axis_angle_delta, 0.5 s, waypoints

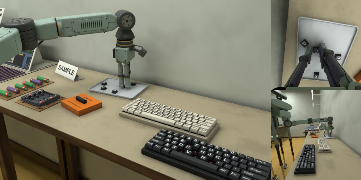R 838 144 28, 0 0 -100, -85 -52 0, 21. Base. Camera 190 -694 436, 59 71 -39, 77 -64 -1

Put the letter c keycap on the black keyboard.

position: 0.0 0.0 0.0; gripper: 0.9
base: 0.0 0.0 0.0
